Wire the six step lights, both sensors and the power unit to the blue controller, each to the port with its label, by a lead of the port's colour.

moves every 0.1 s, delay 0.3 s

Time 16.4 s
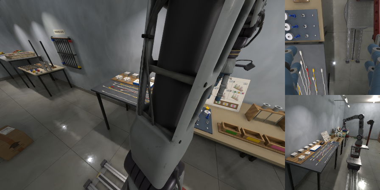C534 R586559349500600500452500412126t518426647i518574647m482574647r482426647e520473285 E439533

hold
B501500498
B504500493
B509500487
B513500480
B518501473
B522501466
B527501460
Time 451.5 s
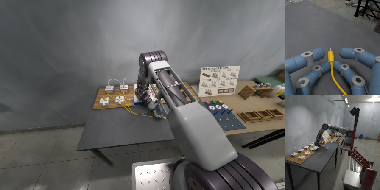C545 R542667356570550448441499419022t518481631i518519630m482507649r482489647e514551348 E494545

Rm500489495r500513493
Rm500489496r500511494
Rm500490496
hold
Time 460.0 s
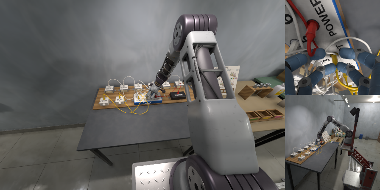C545 R517655401461592505471493404022t518482630i518519630m482515644r482499639e545521342 E494545

R498495498
Rm500496497r500504498
Rm500499498r500506497
hold
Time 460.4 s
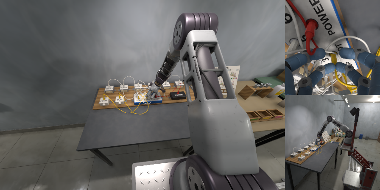C545 R517653400462592504471492405022t518481630i518519630m482510643r482497643e544520341 E494545

Rm500506500r500491503
Rm500509500r500483504
Rm500512500r500482505
Rm500503501r500489503
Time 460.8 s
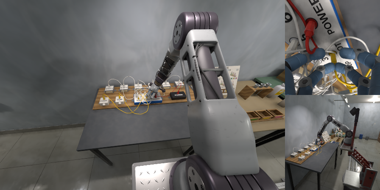C545 R517653400462592504471492405022t518481631i518519630m482511642r482497642e544520341 E494545

Rm500497503r500500501
Rm500492503r500505500
Rm500494503r500506499
hold
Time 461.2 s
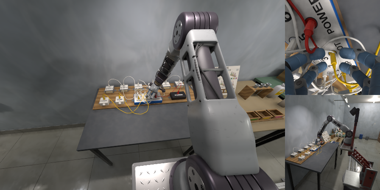C545 R516653400462592504471492405022t518481631i518519630m482519643r482481647e544520341 E494545

Rr500502500
hold
hold
hold
hold
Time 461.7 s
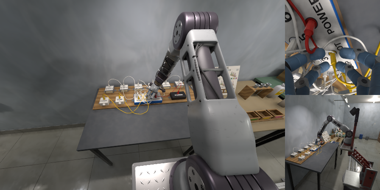C545 R516653400462592504471492405022t518481631i518519630m482513646r482487647e544520341 E494545

R499501500503500503500
R498502499506500506500
R498502498508501507500
R498501498507501507500
R499500499505500505500
hold
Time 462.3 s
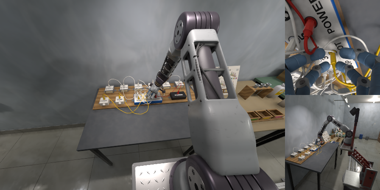C545 R516653400457590509472496404022t518481631i518519630m482513646r482487647e546519341 E494545

hold
hold
Rm500495500r500505500
hold
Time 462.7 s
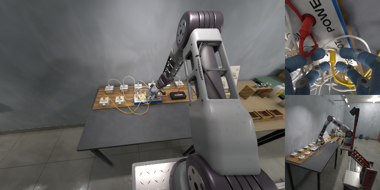C545 R515653400452586515471500404022t518481631i518519630m482513646r482487647e547519341 E494545

hold
Rm500497500r500503499
Rm500495500r500505498
Rm500493500r500507498
Rm500492499r500509497
Rm500491497r500510496
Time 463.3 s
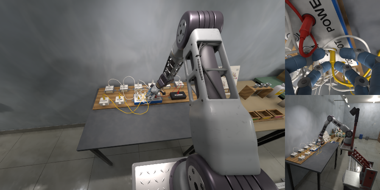C545 R515653400452586515471500404022t518481631i518519630m482510647r482490647e547519341 E494545

Rm500491495r500512495
Rm500491494r500513494
hold
hold
Rm500490494r500509494
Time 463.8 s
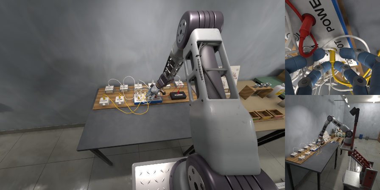C545 R515653400452586515471500404022t518481631i518519630m482509647r482491647e547519341 E494545

Rm500485492r500513492
Rr500513493
Rm500486493
hold
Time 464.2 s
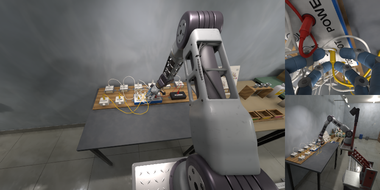C545 R515654400452587515471500404022t518481631i518519630m482509646r482491646e547519341 E494545

hold
hold
hold
hold
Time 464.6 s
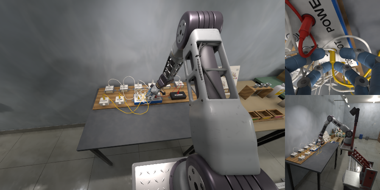C545 R515654400452587515471500404023t518481631i518519630m482509646r482491646e547519341 E494545

R500497500
R500494500
R500491500
R500489500
R501489500
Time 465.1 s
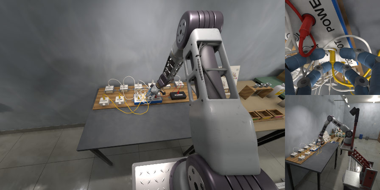C545 R515653400452587514471500404023t518481631i518519630m482509646r482491646e547518340 E494545

R501490500
R500492500
R500493500
hold
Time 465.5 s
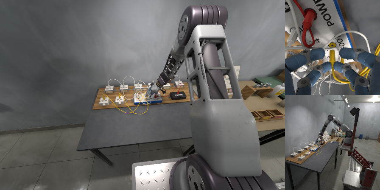C545 R515648400452587515471500404022t518481631i518519630m482509645r482491646e547515338 E494545

hold
hold
hold
hold
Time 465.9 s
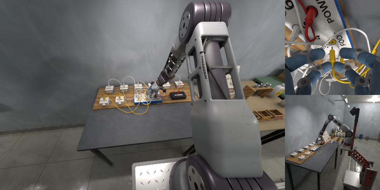C545 R515647400452587515471500404023t518481631i518519630m482509645r482491646e547514338 E494545

R500497498500500503500
R500495496500500506500
R499496492500500506500
R497500488
R498506490
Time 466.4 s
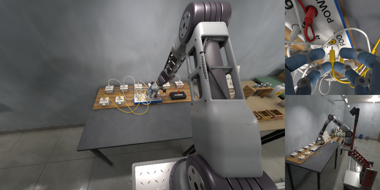C545 R515646399449585515471499404023t518481631i518519630m482509645r482491646e549514337 E494545

R498511496
R498513500
R498510503
R499506508
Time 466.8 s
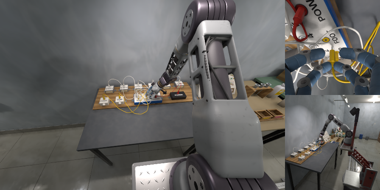C545 R514647395446583515471498404023t518481631i518519630m482509645r482491646e549514338 E494545

R498503513
R498500515
R498500515
R498500515
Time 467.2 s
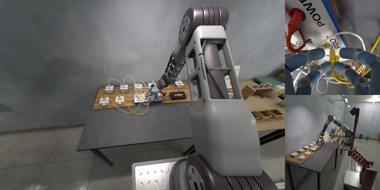C545 R514650398446583514471498404023t518481631i518519630m482509645r482491646e548518340 E494545

R498500513
R501496503
R504492492
R506490487
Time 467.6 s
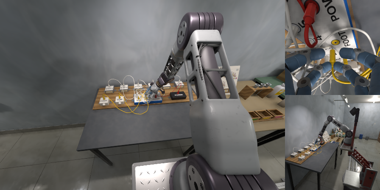C545 R513651404446583514472498404022t518481631i518519630m482509645r482491646e548521342 E494545

R506492487
R504496492
hold
R500500500
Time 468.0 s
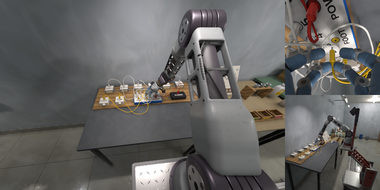C545 R514648401446583515471498404023t518481631i518519630m482509645r482491646e549516339 E494545

hold
hold
hold
hold
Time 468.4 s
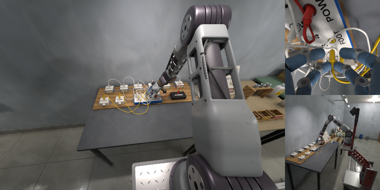C545 R515647400446583515471498404022t518481631i518519630m482509645r482491646e549516339 E494545

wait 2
R500499500
R500491500
R499483500500501501500
R493480498501505504500
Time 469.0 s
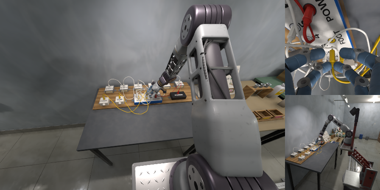C545 R515647400446583514471498404022t518481631i518519630m482509645r482491646e549516339 E494545

R486481496502510506500
R483484493502514507500
R485489492502516507500
R490492491501517505500
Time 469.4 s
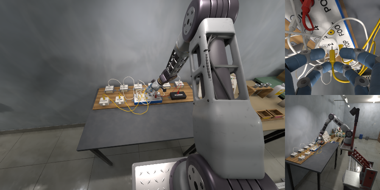C545 R512639399443580520464498407022t518481631i518519630m482509645r482491646e548510334 E494545

R495494489501517504500
R499495488500517503500
R502497488499518501500
R506499487499518500500
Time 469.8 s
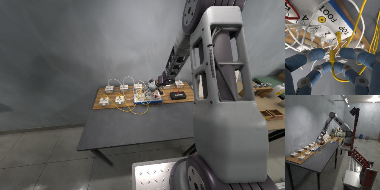C545 R507635395444575536442496418022t518481631i518519630m482509645r482491646e545504330 E494545

R508500488499518499500
R510501490498518498500
R510502491498517497500
R510503493498517497500
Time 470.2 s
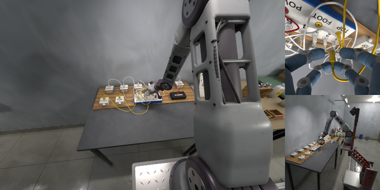C545 R510634390455575548423495437022t518481631i518519630m482509645r482491646e542499325 E494545

R509503495499517497500
R508503498498516496500
R506503501498515497500
R503503505499515498500
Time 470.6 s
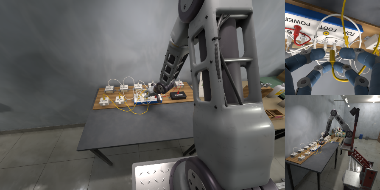C545 R515635387472578556409497458022t518481631i518519630m482509645r482491646e538497322 E494545

R500503508499515498500
R495503509498514498500
R493504509498514499500
R490505507498513500500
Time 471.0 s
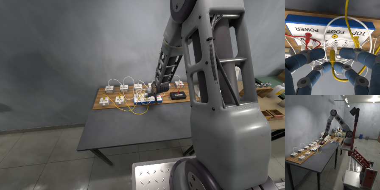C545 R517637389488580558402500480022t518481631i518519630m482509645r482491646e532497322 E494545

R489506504498512501500
R491509502498509501500
R495512501499506501500
R497508501
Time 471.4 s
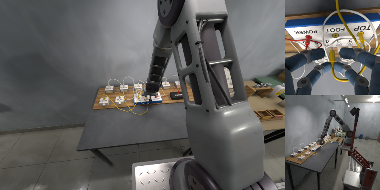C545 R513639392499582557400499499022t518481631i518519630m482509645r482491646e525500322 E494545

R499502500
hold
hold
R500505501498500500500
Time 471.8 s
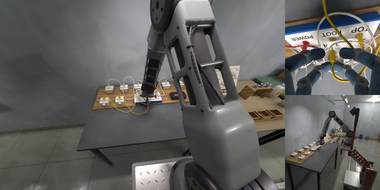C545 R511642392501583556400499504022t518481631i518519630m482509645r482491646e523502324 E494545

R500510502497500500500
R500512503497500500500
R500512502497500500500
R499513502497500500500
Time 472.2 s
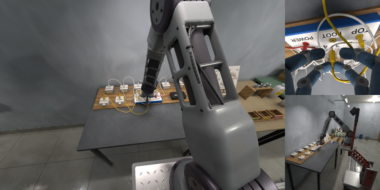C545 R511644393501584554400499504022t518481631i518519630m482509645r482491646e523504325 E494545

R499511502497499500500
R500506501
hold
hold
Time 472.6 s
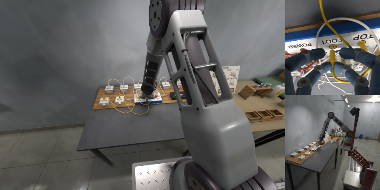C545 R511649393501586550400499504023t518481631i518519630m482509645r482491646e523508329 E494545

hold
R499500503
R499500506500501499500
R499500508
R499500507
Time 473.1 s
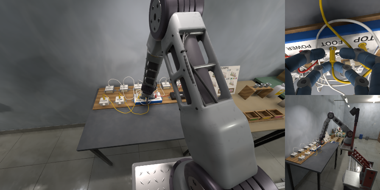C545 R511650394501587550400499503023t518481631i518519630m482509645r482491646e523508329 E494545

hold
hold
R500501500
R500503500
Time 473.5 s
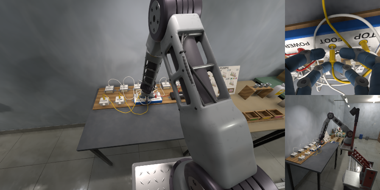C545 R511650397502587550400500504022t518481631i518519630m482509645r482491646e522509330 E494545

R500505500
R500505500
hold
hold
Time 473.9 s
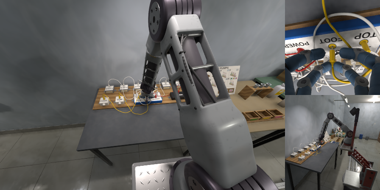C545 R511651397502587550400500504022t518481631i518519630m482509645r482491646e522510330 E494545

hold
R500504500
R500507500
R500510499
R500511499
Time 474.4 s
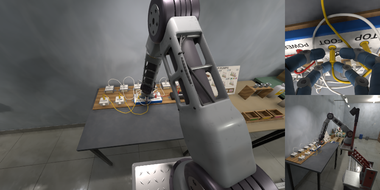C545 R511652397502586550400500504022t518481631i518519630m482508645r482491646e522510331 E494545

R500511499
R500513499
R500514498
R501515498
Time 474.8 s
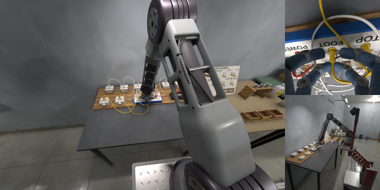C545 R511654397502586551400500504023t518481631i518519630m482508644r482491645e521512332 E494545

R501512498
R501510498
R500502498
R500495498
